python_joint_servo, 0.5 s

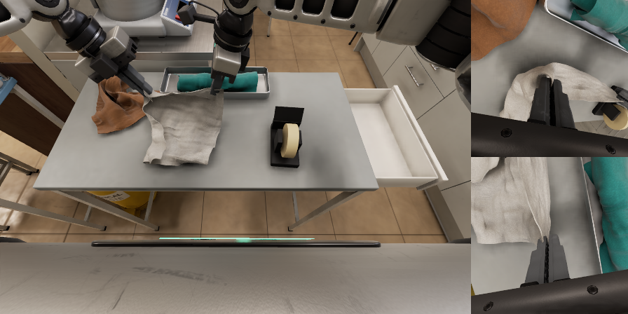R joints 85 14 -91 81 93 -70 -24, 471 50 912, 0 31 -95, 100 0 0, 2. L joints 79 57 -85 93 105 -72 42, 470 219 910, 0 -43 -90, 17 -89 42, 3. Torso joints 398. Base. Head 0 62. Camera 104 0 1252, 47 0 -88, 0 -100 0
right.servo_j([1.489, 0.239, -1.595, 1.416, 1.627, -1.223, -0.412])
right.gripper.move(0.002)
left.servo_j([1.384, 0.994, -1.488, 1.623, 1.839, -1.253, 0.730])
left.gripper.move(0.003)
torso.move(0.398)
base.move(0.000, 0.000, 0.000)
head.move(0.002, 1.083)

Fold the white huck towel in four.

right.servo_j([1.503, 0.247, -1.583, 1.432, 1.636, -1.239, -0.404])
right.gripper.move(0.000)
left.servo_j([1.401, 1.000, -1.476, 1.637, 1.845, -1.276, 0.732])
left.gripper.move(0.004)
head.move(0.005, 1.081)
